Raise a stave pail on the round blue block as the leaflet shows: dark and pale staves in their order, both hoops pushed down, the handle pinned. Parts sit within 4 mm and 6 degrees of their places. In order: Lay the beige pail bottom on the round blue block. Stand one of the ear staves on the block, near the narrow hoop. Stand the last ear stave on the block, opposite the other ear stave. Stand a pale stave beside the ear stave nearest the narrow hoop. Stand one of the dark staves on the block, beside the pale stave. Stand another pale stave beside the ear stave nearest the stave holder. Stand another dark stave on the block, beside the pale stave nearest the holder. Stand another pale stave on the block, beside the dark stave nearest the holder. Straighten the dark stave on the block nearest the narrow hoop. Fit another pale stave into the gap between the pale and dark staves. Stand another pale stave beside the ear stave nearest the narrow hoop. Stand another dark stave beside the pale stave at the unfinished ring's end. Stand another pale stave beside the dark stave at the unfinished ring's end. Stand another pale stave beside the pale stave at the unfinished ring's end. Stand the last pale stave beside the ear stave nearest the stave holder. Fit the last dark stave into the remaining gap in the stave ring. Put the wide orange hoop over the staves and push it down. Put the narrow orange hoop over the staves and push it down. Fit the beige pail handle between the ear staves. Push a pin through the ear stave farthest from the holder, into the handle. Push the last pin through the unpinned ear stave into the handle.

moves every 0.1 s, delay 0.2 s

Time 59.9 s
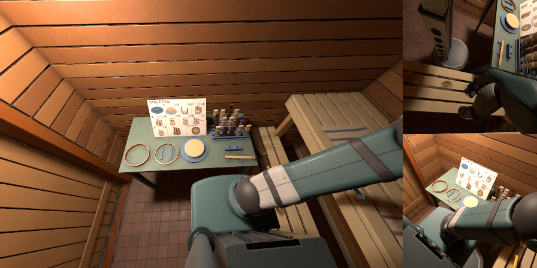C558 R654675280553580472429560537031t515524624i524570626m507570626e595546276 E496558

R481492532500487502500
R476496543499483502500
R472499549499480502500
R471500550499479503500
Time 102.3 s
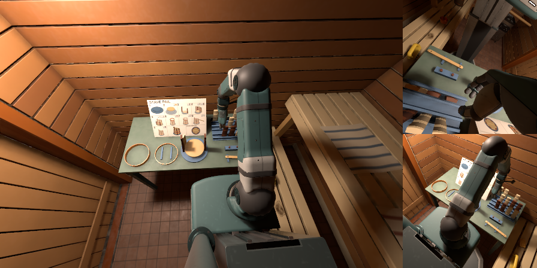C558 R542684388517592536480539410030t515525624i524570625m506570625e538562333 E496558

R503517502
R499510500500500500500
hold
hold
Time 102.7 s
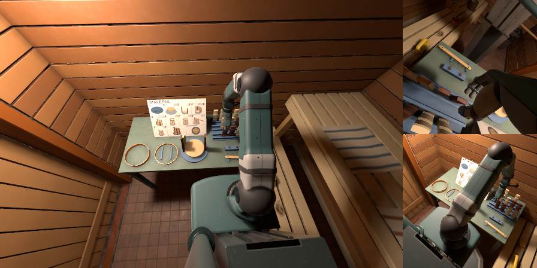C558 R547692390509593536489537408030t515525624i524570625m506570625e543568336 E496558

hold
R499505500
R499511500
R500517500
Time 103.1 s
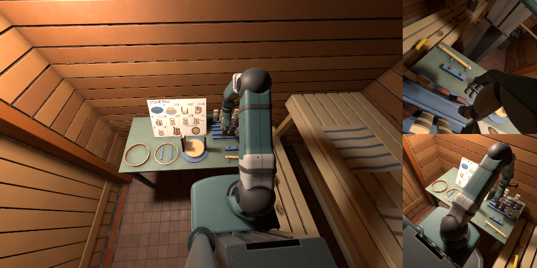C558 R547693390509593536489537408030t515525624i524570625m506570625e543569337 E496558

R500520500
R500518500
R500512500
R500506500
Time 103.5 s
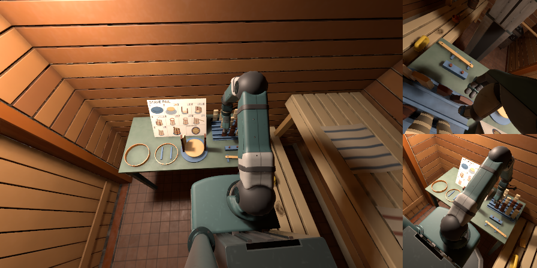C558 R546700390509593536489537408030t515525624i524570625m506570625e543573339 E496558

hold
hold
Rt500505500i500496500m500495500
hold
Rt500505500i500496500m500495500
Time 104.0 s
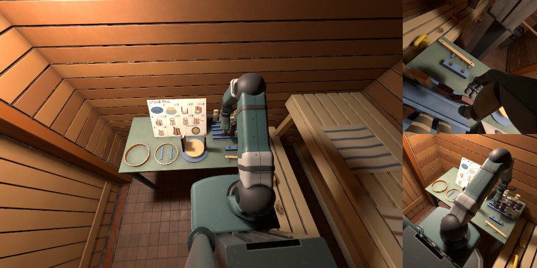C558 R546702390509593536489537408030t515525624i524569625m506569625e543575341 E496558

Rt500504500i500496500m500494500
Rt500504500i500496500m500495500
Rt499504500i500496500m500494500
Rt499504500i500496500m500494500
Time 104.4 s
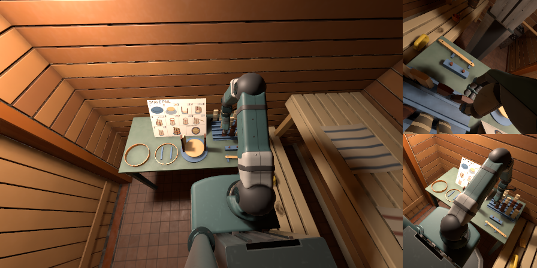C558 R546702390509593536489537408018t516531624i524564625m506562626e543575341 E496558

Rt499500500i500496500m500499500
Rt500499500i500496500
Rm500501499
Rt501507498i500499499m500495498
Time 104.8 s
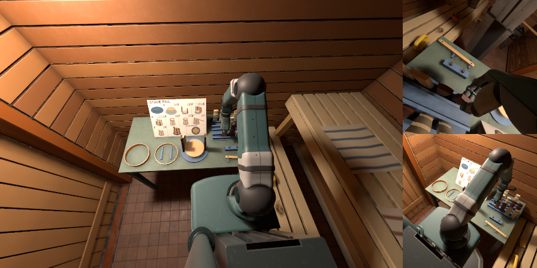C558 R546702390509593536489537408012t515532625i524560625m506559626e543575341 E496558

Rt501513497i499498499m500493498
Rt502516495i499496498m500492497
Rt501514496
Rm499492497
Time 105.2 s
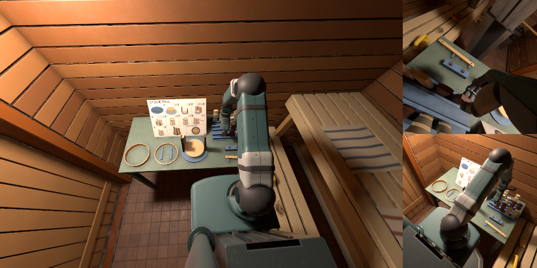C558 R546702390509593536489537408010t515534624i524559625m506558626e543575341 E496558

hold
R500500500
R500499500
R500492500
R500484499
R500474495
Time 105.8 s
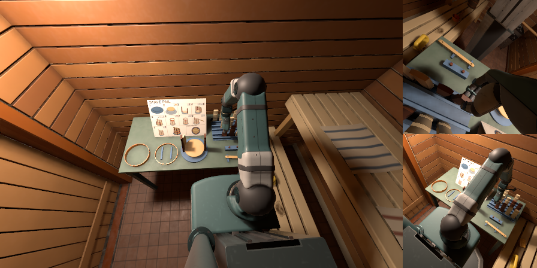C558 R547702389509593536489537408009t515535624i523559625m506558626e543574340 E496558

R500466490
R501457489503500500500
R501450489505500500500
R500445492508500500500
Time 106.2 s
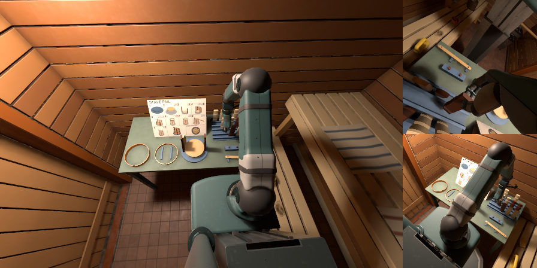C558 R547691387509593536489537408007t515536624i524559625m506557626e543566335 E496558

R499443496511501500500
R494442499512503500500t500511496i499495498m500492496
R488446499512507499500
R476459500509515499500
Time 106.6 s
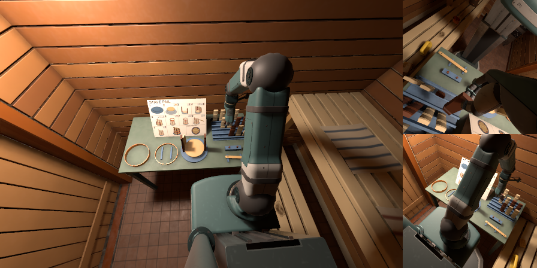C558 R546664384510586550488551415007t516536624i524559625m506557626e543544314 E496558

R465472502506522500500
R459486504504526501500
R457496504502528501500
R456500503500529501500
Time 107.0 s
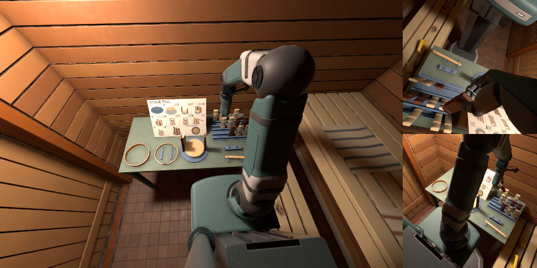C558 R535647385524579556468561428007t515536624i523558624m506557625e538539305 E496558

R455501504500530501500
R455501504501531501500
R456501504501531502500
R457501505501532502500
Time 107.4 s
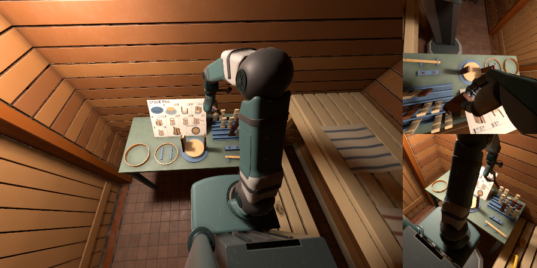C558 R519647385543579544442561446007t515536624i523558624m506557625e532542308 E496558

R457501505500533502500
R457501505500533502500
R458501505500533502500
R458501506500534502500
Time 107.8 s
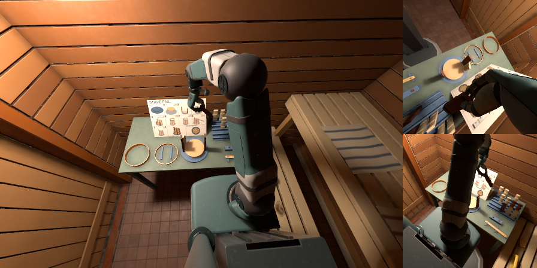C558 R500647386557580519422560481007t515536624i523558624m506557625e523547313 E496558

R459502506500535502500
R459504505500535503500
R460507505501534503500
R464519505500532503500t499510497i500496499
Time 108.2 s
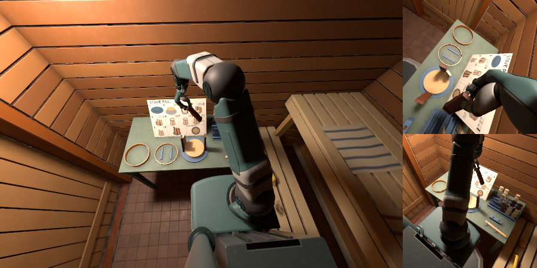C558 R480647387555582485423557527007t515536624i523558624m506557625e513556319 E496558

R468533505500528502500
R476548505500519502500
R485558505500511501500
R492563504500505501500
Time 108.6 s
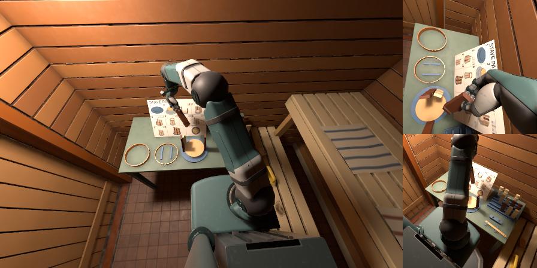C558 R464658388541583463440555558007t515536624i524558625m506557625e506567325 E496558

R496564503
R498561502
R499555502
R500541502
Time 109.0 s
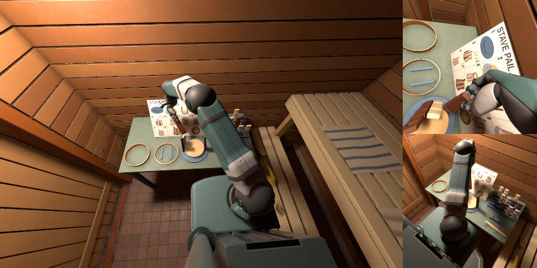C558 R460681390537583460445555562007t515535624i524558625m506557625e502579330 E496558

R500527501
R500512501
hold
R501500500
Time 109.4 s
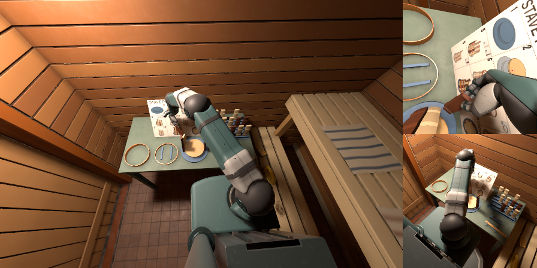C558 R459700390537584460444555562007t515535624i524558625m506557625e499592334 E496558

hold
R500500500500500500500
R501502502498499499500
R502504502497498498500
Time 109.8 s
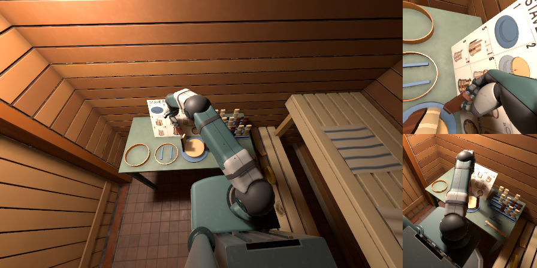C558 R459700391537584460444554563007t515535624i524558625m506557625e499592334 E496558

R506505498497499498500
R508504494
R507505493
R505505495
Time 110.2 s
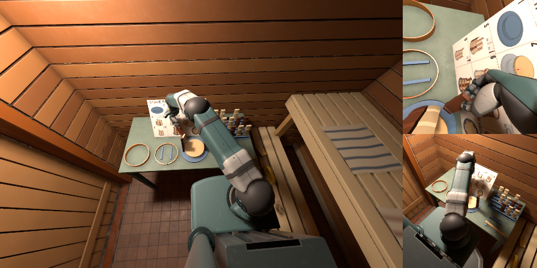C558 R461702390540582458444558560007t515535624i524558625m506557625e499595334 E496558

R503505497
R502504499t500508498i499498500m500493497
R501502499t500503499i500499500m500498499
Rt500499500i500501500m500501500
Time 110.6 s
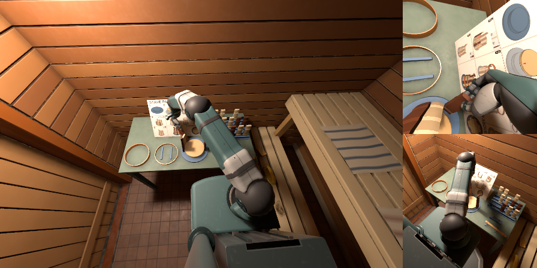C558 R463704388540581458445558560007t515535624i524558625m506557625e500594334 E496558

Rt500497500i500503500m500503500
Rt500497500i500504500m500503500
hold
Ri500500499
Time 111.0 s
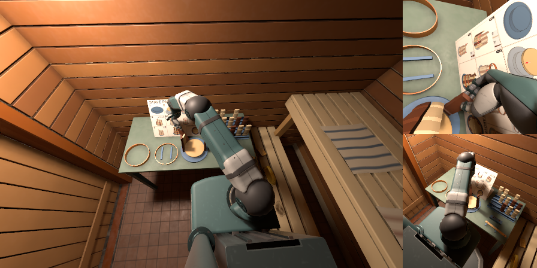C558 R463704388540581458445558560010t515534624i524559625m506559626e500594335 E496558

Ri500499500
R501500499i500499500
R504498497
R508496495
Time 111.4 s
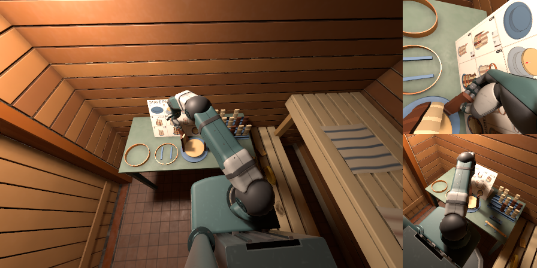C558 R463704388540581458445558560014t515532624i524561625m507561626e500594335 E496558

R512495492
R515494490
R516495488
R515496487m500503500
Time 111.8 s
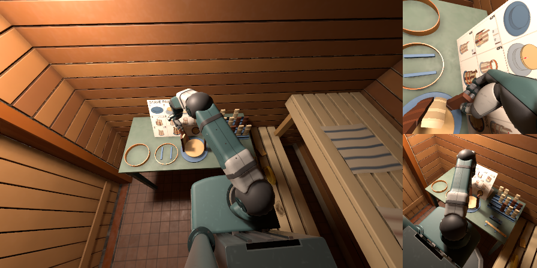C558 R468702385540581458445558560014t515532624i524561625m507561626e502587334 E496558

R513498486t500499500i500501500
R512499487
R510499489
R508500491t500494500i500507500m500505499
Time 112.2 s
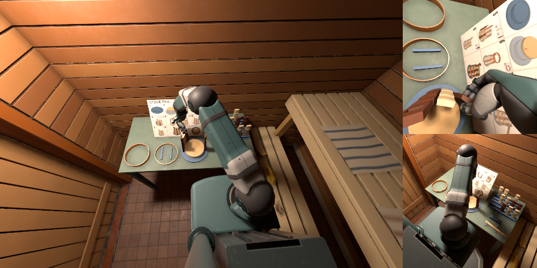C558 R474701379540582458445558560017t515531624i524562625m507563626e504580332 E496558

R505500495
Rt500495500m500504500
hold
hold
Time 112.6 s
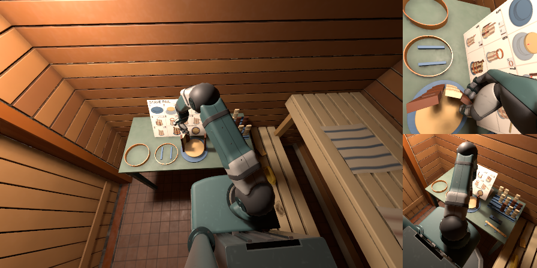C558 R476701377540581458445558560028t515525624i524568625m507568625e505578331 E496558

hold
R500493500
R500483500
R500470500
R501462500500501500500t500499500m500501500
